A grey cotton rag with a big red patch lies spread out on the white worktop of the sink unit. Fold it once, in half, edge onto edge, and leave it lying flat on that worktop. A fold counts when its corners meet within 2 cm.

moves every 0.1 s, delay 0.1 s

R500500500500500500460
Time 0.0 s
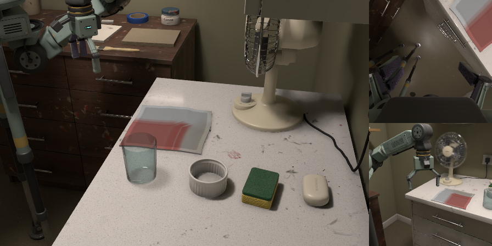C532 R429618520500600500554500416120e437592603

R508501501500502500460
R520502502499506499460
R534503503498510499460
R545504504498513499460
R552506505498514499460
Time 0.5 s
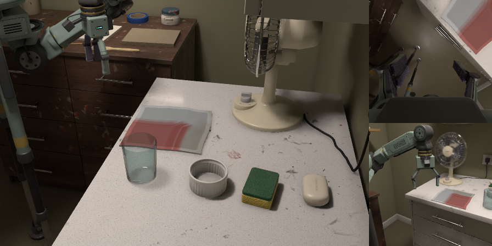C532 R439619521501600498545498411097e439595604

R555507505498515499460
R555508504498515499460e504508501
R553509504498515498460e501502501
R553511504497515498460e503506499
R551515503497514499466
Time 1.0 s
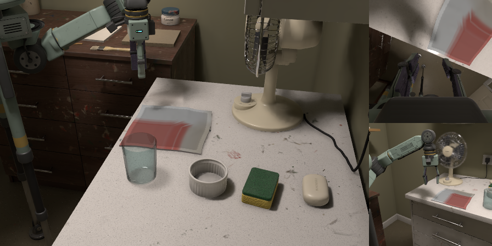C532 R468623524500600494518494402052e442602604

R550522502497514499500
R547528501498515498500
R538532500498515498500e506515495
R525534498497514499500e505511499
R515531497498511499500e503511503
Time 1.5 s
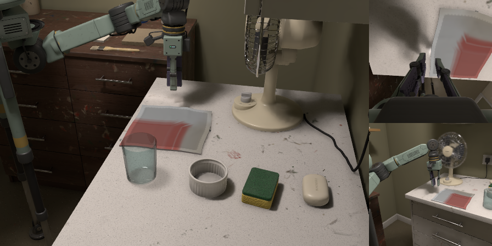C532 R491637524498599490492490401022e446610600

R506525497498507499500e503511505
R501515498499504500500
hold
hold
hold
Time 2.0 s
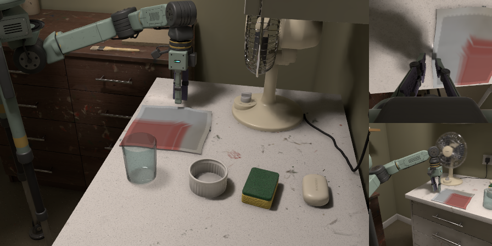C532 R494646523497599488482488402022e447614602

hold
R500501500
R501502498
R501504497
R500505496500500499500
R500505497
R501504497
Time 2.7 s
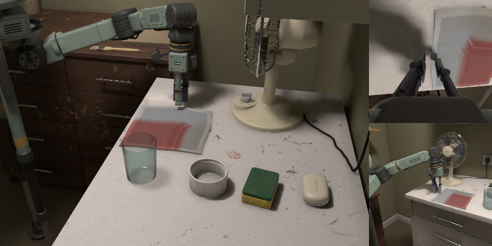C532 R494647522498599488482488402022e447615601

R501505497
R500506498
R499506500
R500506500
R500506499
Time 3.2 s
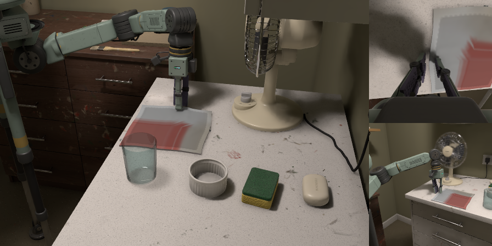C532 R494650521498599488482488402022e448616601

R500500500
hold
hold
hold
hold
hold
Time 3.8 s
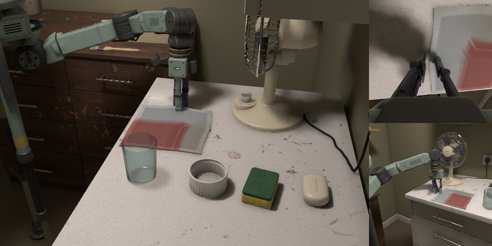C532 R494651521498599488482488402022e448617601

R500501500
R500503500500500500478
hold
hold
hold
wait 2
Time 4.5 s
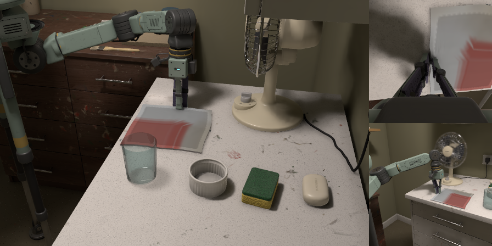C532 R494651521498599488482488402004e448617601

hold
R501502500
hold
hold
R501497499501499500500
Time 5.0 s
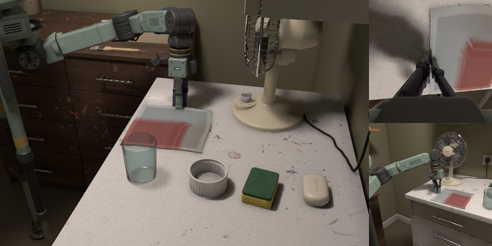C532 R494651521498599488482488402003e448617601

R500490497502499501500
R498485491
R496483483501500500500
R495485474502500499500
R494489467502500499500
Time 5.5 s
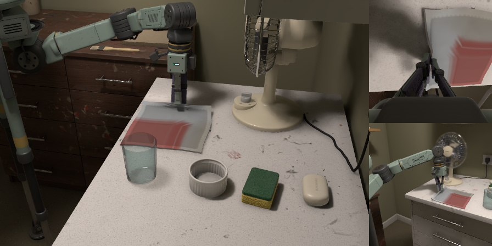C532 R493644516498599490483490402002e447613595

R492494460502501499500
R492498457
R491500454501500499500
R491500454501500499500
R491500453501500499500
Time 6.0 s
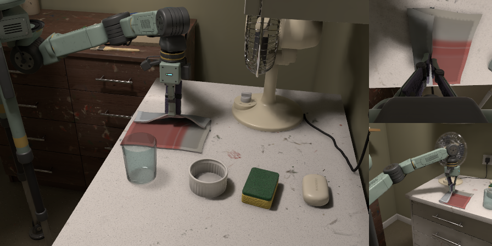C532 R489642494498600494482494402002e445610573

R491500453501500499500
R492502457501500499500
R493505462
R494508469
R496511477
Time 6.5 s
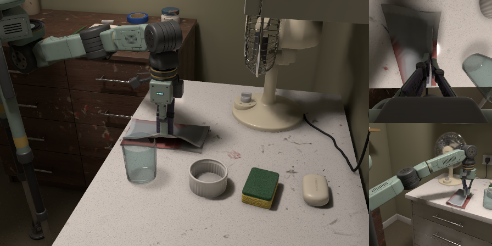C532 R484643471498600496482495402002e433610543

R498511486
R499511491
R500507496
hold
hold
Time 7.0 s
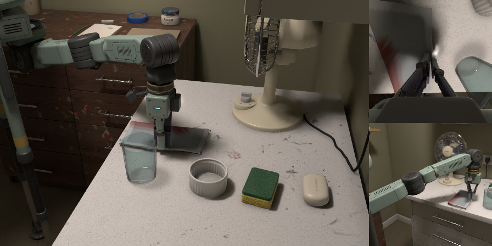C532 R483648465499600496482496402002e426613533

hold
R500500500500501500512
R500498500500501500527
R499492502
R497483503499500500540
R493473509498500501536
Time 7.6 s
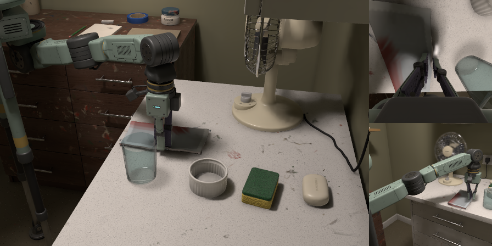C532 R483647466499600496481495402014e425612532

R487467514499500501538
R481462520
R477462523
R480469522
R485479517
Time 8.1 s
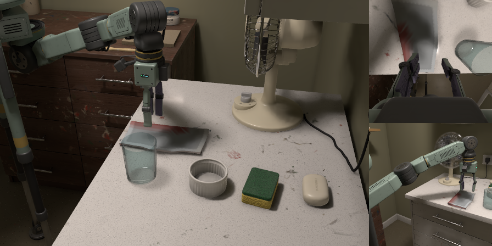C532 R475629473499600494481494402058e433603549

R490490509
R497497503
R500500500
hold
hold
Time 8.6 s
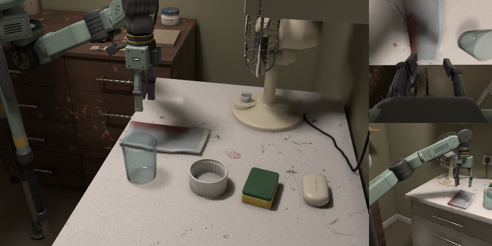C532 R471624478499600494481494402060e435600555

hold
hold
hold
hold
hold
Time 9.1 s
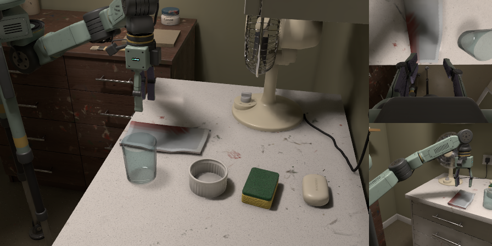C532 R471624478498600494481494402060e435600555

hold
hold
hold
hold
hold
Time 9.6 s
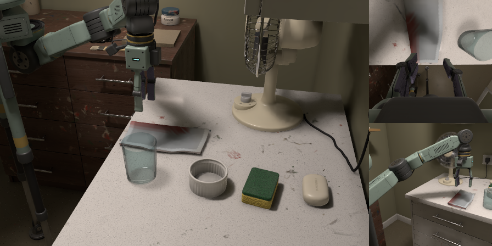C532 R471624478498600494481494402060e435600555

done
